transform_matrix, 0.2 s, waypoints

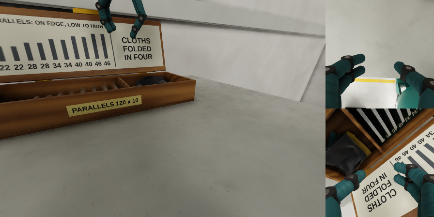R 630 -149 212, 43 2 -90, 55 79 28, 47, tips 0 -33 145, 12 31 146, -12 32 147. L 329 309 186, 1 0 -100, 1 -100 0, 49, tips 0 33 145, 12 -32 147, -12 -33 146. Base. Head -28 24. Camera 186 -43 162, 81 -43 -41, -47 -88 0
right matrix: -0.717 0.550 0.429 0.630 0.618 0.786 0.024 -0.149 -0.324 0.282 -0.903 0.212; gripper: 0.047; thumb: 0.000 -0.033 0.145; index: 0.012 0.031 0.146; middle: -0.012 0.032 0.147
left matrix: 1.000 0.005 0.009 0.329 0.005 -1.000 -0.005 0.309 0.009 0.005 -1.000 0.186; gripper: 0.049; thumb: 0.000 0.033 0.145; index: 0.012 -0.032 0.147; middle: -0.012 -0.033 0.146
base: 0.000 0.000 0.000
head: -0.489 0.417

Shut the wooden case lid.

right matrix: -0.622 0.628 0.468 0.636 0.718 0.696 0.021 -0.138 -0.312 0.349 -0.884 0.223; gripper: 0.051; thumb: 0.000 -0.035 0.145; index: 0.012 0.033 0.146; middle: -0.012 0.033 0.147
left matrix: 1.000 0.006 0.010 0.329 0.006 -1.000 -0.005 0.309 0.010 0.005 -1.000 0.186; gripper: 0.050; thumb: 0.000 0.034 0.145; index: 0.012 -0.033 0.147
head: -0.487 0.418
